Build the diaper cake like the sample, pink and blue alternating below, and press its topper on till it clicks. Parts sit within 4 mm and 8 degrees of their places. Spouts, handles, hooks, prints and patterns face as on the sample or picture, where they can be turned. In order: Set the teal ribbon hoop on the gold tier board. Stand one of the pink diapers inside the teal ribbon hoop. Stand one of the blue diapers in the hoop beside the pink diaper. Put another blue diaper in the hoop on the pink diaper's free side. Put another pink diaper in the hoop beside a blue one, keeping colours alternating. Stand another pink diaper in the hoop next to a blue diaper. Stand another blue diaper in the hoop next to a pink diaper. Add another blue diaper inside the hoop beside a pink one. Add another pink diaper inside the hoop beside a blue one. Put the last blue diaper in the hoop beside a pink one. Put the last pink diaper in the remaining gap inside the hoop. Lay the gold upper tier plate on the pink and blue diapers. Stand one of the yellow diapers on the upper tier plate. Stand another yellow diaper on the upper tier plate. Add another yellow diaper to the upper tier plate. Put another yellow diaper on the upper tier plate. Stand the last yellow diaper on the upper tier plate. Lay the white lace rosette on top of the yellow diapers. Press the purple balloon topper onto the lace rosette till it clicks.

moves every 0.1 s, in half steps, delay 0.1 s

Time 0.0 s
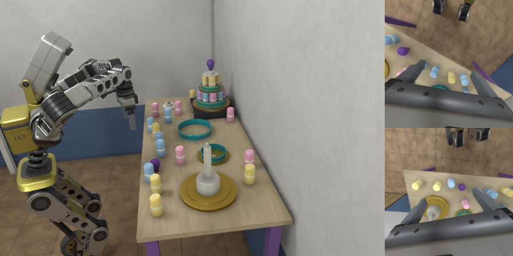C529 R425644525500600500458500591110e387595464 L398658602500600500458500591110e353622654

hold
R501508498500504500500 L496500502499498502500
R501520494499510502500 L489498507497494505500e489490507
R501536489500516504500 L477498517495488509500e479486516
R499548486501524507500 L467496522492482514500e471484523
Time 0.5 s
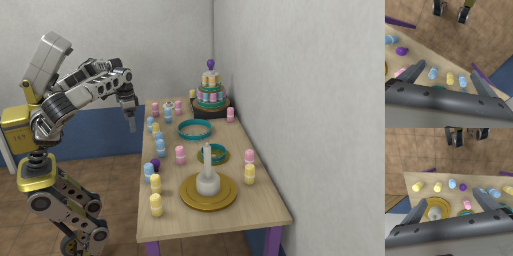C529 R425647525499600500463500593110e387595464 L396658603497600498456500590110e352621655

R498558483500530509500 L461496528490476517500e462482527
R496562482498532508500 L456494533489474519500e457490531
R493562480499534506500 L453494533486474520500e457504535
R490556481502534505500 L453494531485474519500
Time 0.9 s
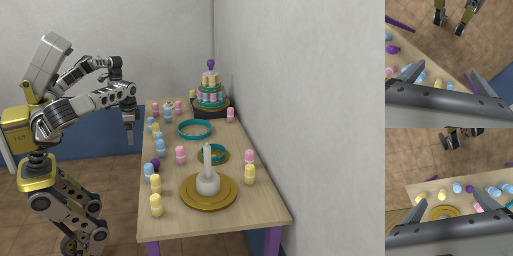C529 R425660521493600500485499599110e389600461 L387657609486598489440500580110e344618661

R490550481503534506500 L453494531486474517500
R490544481503536506500 L454494532484472516500
R492538482504536505500 L457494531482472515500
R494530483505534503500 L457492531482474515500
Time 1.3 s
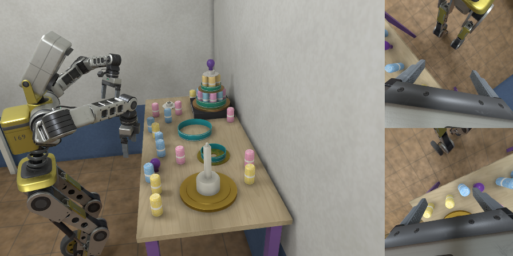C529 R422671516489599505513497599110e388605456 L377656616477594473424501566110e333621669

R495524484505534503500 L455492530482474515500
R496518486508534502500 L457492531480474514500
R499512490511534501500 L458492529480474511500
R502506492511534501500 L461492528481476510500
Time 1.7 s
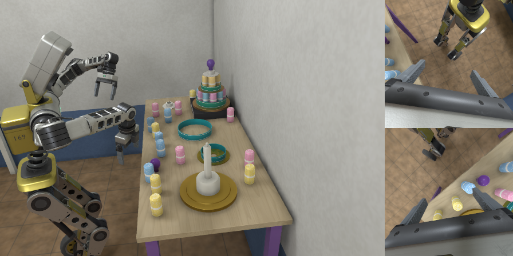C529 R421676513489598514538492592110e385612449 L368654623475586455413500549110e320626676

R504502493513532501500 L467494525483478509500
R506500497513532501500 L475496520486482508500
R508496502515532502500 L481496512491488504500
R510492506517530503500 L488498509495494502500
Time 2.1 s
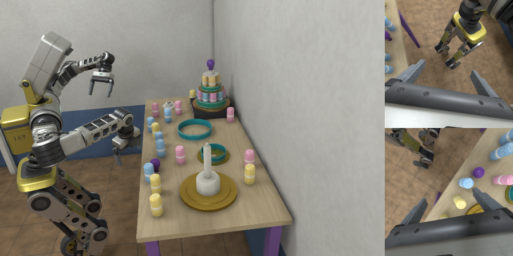C529 R423676512494596526560483578110e381622442 L361653628479578441406500535110e307631679

R510490510519530504500e491556483 L494498506496496502500
R512490516519530504500e490528490
R514486524519530504500 L500500500
R514482528518528505500e497498498
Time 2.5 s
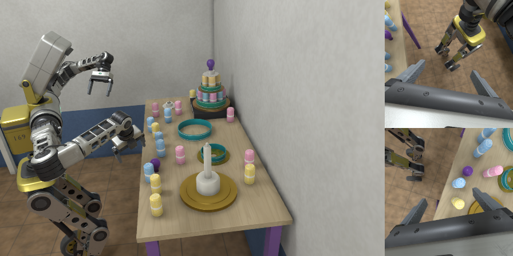C529 R425674515499591540577475559110e379632439 L360652629479576439405500532110e304632680

R514482536517528510500e505492503
R515482543516530512500e512474511
R515486547511530513500
R513488551507530516500
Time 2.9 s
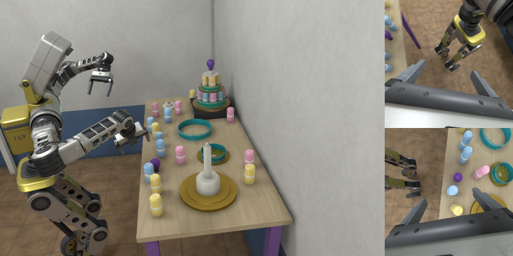C529 R428670524503586551590476536110e380629440 L360652629479577439405500532110e304632680

R510494552503532515500
R508500546498532515500
R504508541496530516500
R503512536492530514500
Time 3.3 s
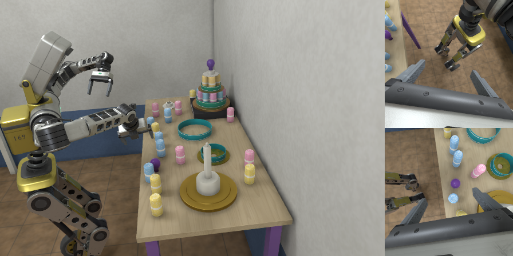C529 R430669534504586551598487514110e384613448 L360652629479577439405500532110e304632680

R501516531490532513500
R500518528490532510500
R500520525490532510500
R502522522491532508500
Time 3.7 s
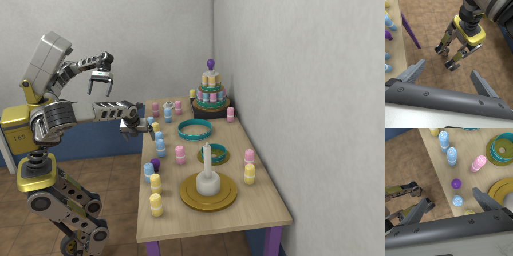C529 R430673541507590542599497490110e388601460 L360652629479577439405500532110e304632680

R501522519492532507500
R500518516491528504500e510478543
R500514512494522503500e512490527
R501510507496516502500e508494518
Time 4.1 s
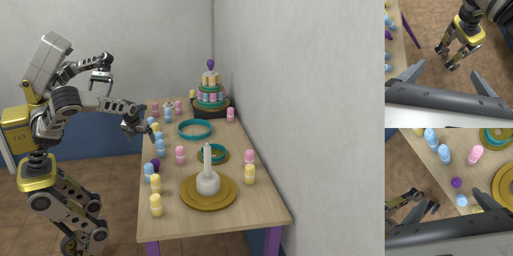C529 R431678545512593534595500468110e391593471 L360652629479577439405500532110e304632680

R500504504497510501500e505496512
hold
R500500500
hold
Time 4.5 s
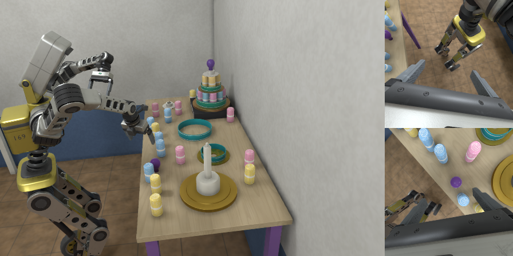C529 R431679546513594532593500462110e392592474 L360652629479577439405500532110e304632680

hold
R503500495503498499500
R507500483507496499500e498528462
R511500469512494500500e494544437
R514502460517494498500
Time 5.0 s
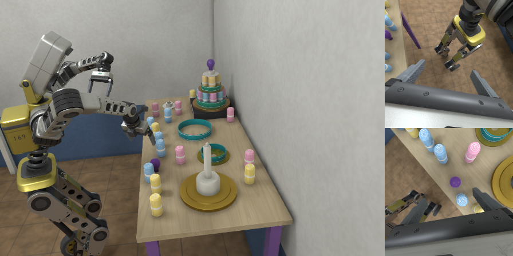C529 R432679544513593535593501464110e392594470 L360652629479576439405500532110e304632680

R518506455524492495500
R522510453527492492500
R529514452527494488500
R538518453528496486500
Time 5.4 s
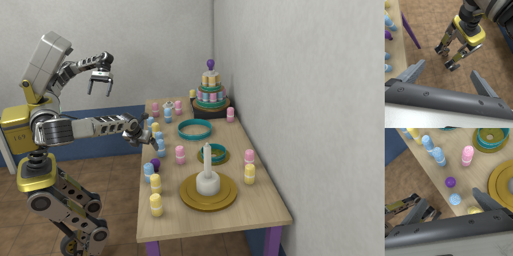C529 R436680533514584553595503470110e388610452 L360652629479576439405500532110e304632680

R546526455526500487500
R551536458521504487500e478590469
R551542467514506492500e489598487 Le500500500
R545546477505508498500e501628503
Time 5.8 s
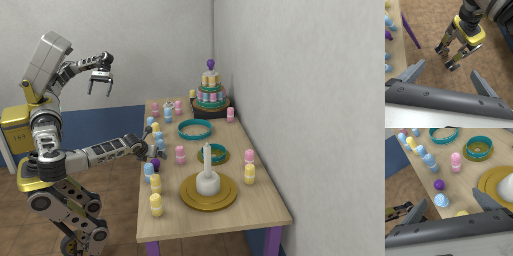C529 R446686524522571567595498470110e381634440 L360652629479576439405500532110e304631680

R532542493498508508500 Le498496499
R515522511489506515500
R497498521481502517500
R483478522478498515500
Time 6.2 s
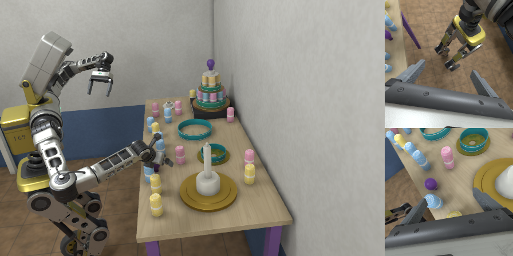C529 R452693524520575563594504466110e384658443 L360652629479577439405500532110e304631680

R471464515474498513500
R466456504469500510500
R468454496469500506500
R472460489473502503500
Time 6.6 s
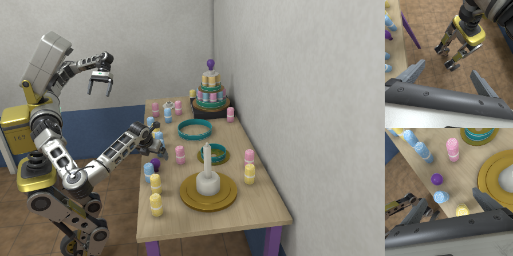C529 R446685526512588546594505465110e392661450 L360652629479577439405500532110e304631680

R477470487478504502500e513482505
R485478487484502500500
R492486491491502500500
hold
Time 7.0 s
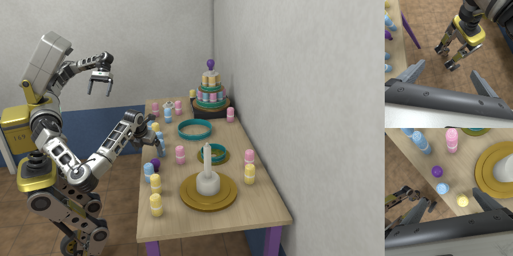C529 R441679524513594532593500463110e396657452 L360652629479577439405500532110e304631680

hold
R499500502
R495498513
R491496527
R489494544
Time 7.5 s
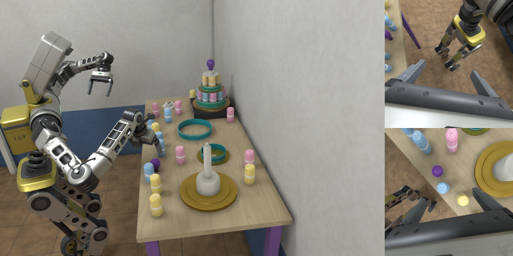C529 R441679524513594532593500462110e397658453 L360652629479577439405500532110e304631680

R483492559
R478490575
R476488583e544506564
R475488580e540494559
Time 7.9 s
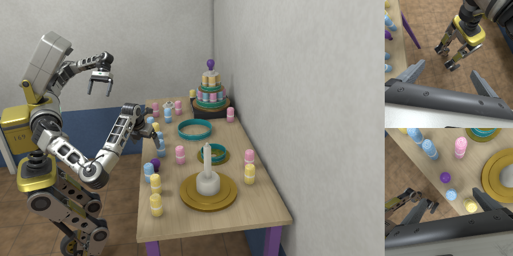C529 R437677537513594532593500462110e404661463 L360652629479577439405500532110e304631680

R477488572e533492555
R484490557e525488544
R487494543e517486530
R490496529e511490518
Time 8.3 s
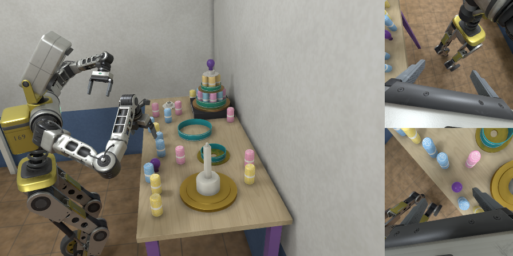C529 R432674553513594531593500462110e412659475 L360652629479577439405500532110e304631680

R495498518
R498500508
L500500500
R500500500
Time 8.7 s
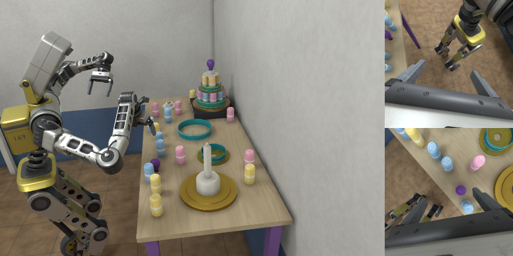C529 R431674557513594532593500462110e413658478 L360652629479576439405500532110e304631680

hold
B500500499
B504500492
B512500478
R503502499 B521499462
R504502498 L505502498500502500500 B527499448
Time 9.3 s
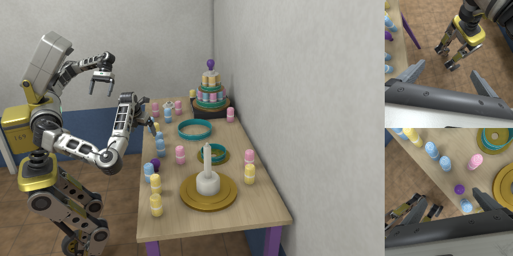C529 R433673555514594531591500460110e413658476 L363652628478577440406500535110e310631681

L504500498 B532498439
B535498433
B536498431
B535498433
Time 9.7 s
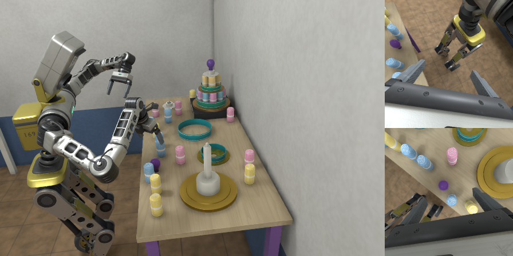C529 R445674537519594528583500444110e411658463 L390652622467577445414500552110e347631683

B532498440
B526498450
B519499463
B512500477
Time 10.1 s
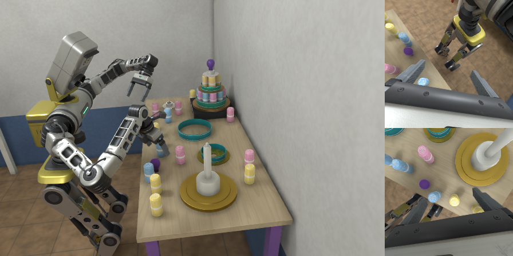C529 R454674517524594524571500429110e406658451 L416652611457576452426500567110e384631679

B505500494
R501500503 L498500503 B506500511
B515500528
R502500504 L501502503500498500500 B526501543
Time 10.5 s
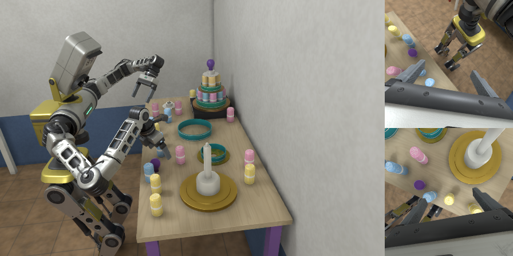C529 R456674514525594524569500428110e408658449 L420652609456577453427500569110e391631678

B533502555
B538502563
R499500502500498500500 B540502566
L502500501 B539502565
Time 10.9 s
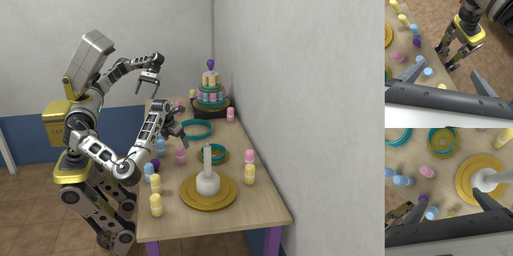C529 R475674534521594527580500439110e437658462 L425652621464577447417500556110e384631685

B535502560
B529502550
B522501536
B512501520
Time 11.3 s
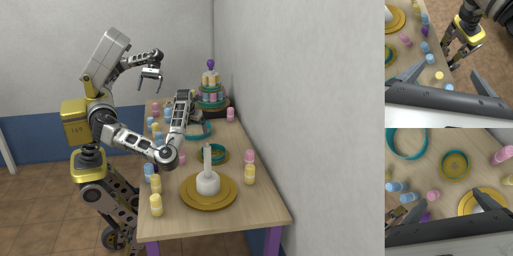C529 R493674560515594531590500456110e469658482 L427652637475577441408500540110e376631692

hold
R498498496 L499498497
hold
hold
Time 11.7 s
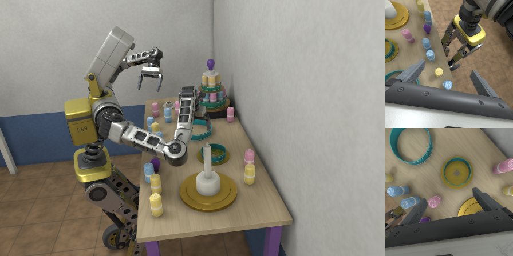C529 R495674565514594531591500459110e474658487 L427652640477577440407500536110e374631693

hold
hold
hold
R503508515500504500460 L500514504500494500460
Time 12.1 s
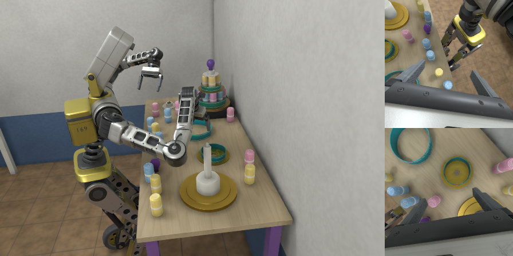C529 R495674565514594531591500459110e474658486 L428652640477577440407500536110e374631693

R506516533500508500460 L497528510500488500460
R511524554500512500460 L493548517500480500473
R513532570500516500460 L493564521500474500500
R514540584500518500467 L491576527500468500500
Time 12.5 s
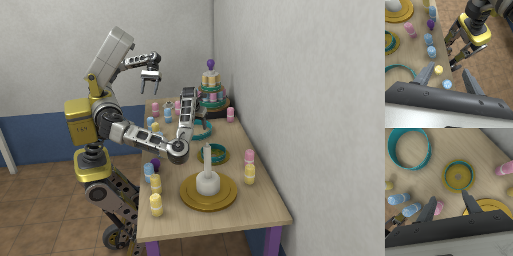C529 R497678574516594530588500453046e476659492 L427660642484577438403500525068e369634694

R517542592500520500500 L490582529500466500500
R517544592501522498500 L490584529500464500500
R517544592501522498500 L491582527500464500500
R517544592501522498500 L492578526500466500500
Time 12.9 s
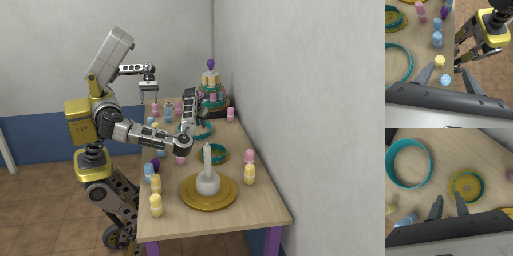C529 R501688594520594527579500439028e479663510 L425678648500577436400500499068e355640693

R518542593501522498500 L494572522500470500500
R519544591500520500500 L496558516500480500500
R517546588500520500500 L498544508501488498500
R515546580501520498500 L501532503
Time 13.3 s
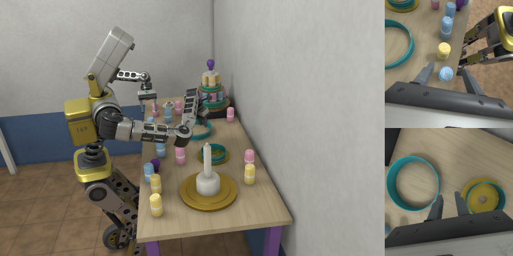C529 R505698614524594523569500427028e478664530 L424693653513576437402500480068e345642691

R513544567501518498500 L500520500502498501500
R510540543503512499500 L500510500
R504536521503506499500 L500504500500500500500
R502528505
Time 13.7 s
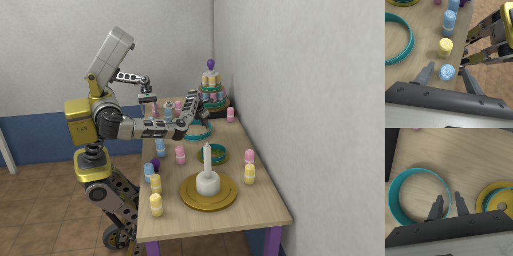C529 R507707626527594520560500420028e473664546 L424697653514577438402500478068e345643691

R502522501
L500498500
R500504500
hold
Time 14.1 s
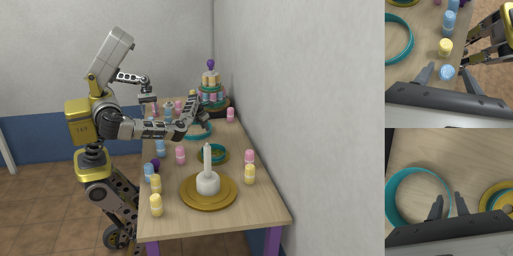C529 R507711627527594521560500420028e472666546 L424697653514577437402500478068e345643691

hold
R500512500
R498524499
R498534499500502500500
R500538500
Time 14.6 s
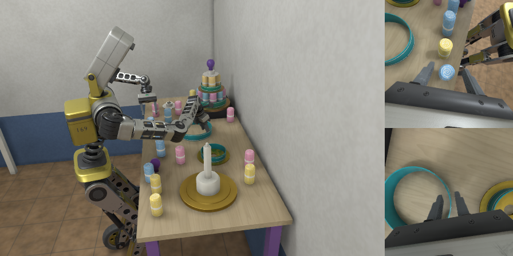C529 R507713627527594521560500420028e471667546 L424697653514577437402500478068e345643691

R499534502
R498526499
R500520500
R500514500
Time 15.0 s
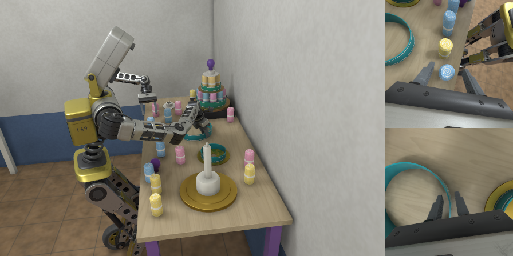C529 R507721626528594520559500419028e470670546 L424697653514577437402500478068e345643691

R500508500
R500502500
hold
R500500500499500502472
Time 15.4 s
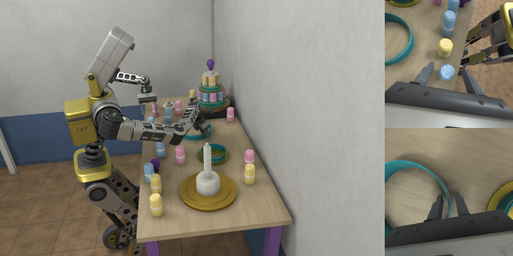C529 R507723626528594520559500419028e469671546 L424697653514577437402500478068e345643691

hold
hold
hold
R500496500
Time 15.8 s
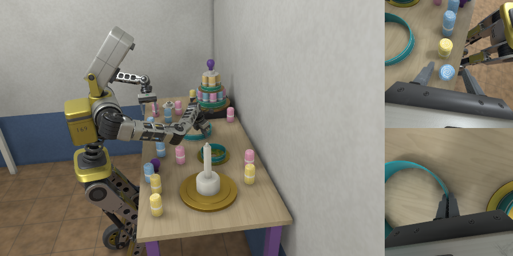C529 R507723626527594520559500419003e469671547 L424697653514577437402500478068e345643691

R500482500
R499464497500498500500
R504448481500494500500
R509436459500490500500
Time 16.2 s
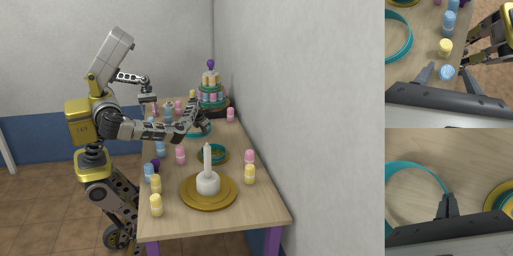C529 R507717626527594520560500420003e470669546 L424697653514577437402500478068e345643691

R513432436500488500500e529490433
R517434422500486500500
R516438415500486500500
R517440413499486502500
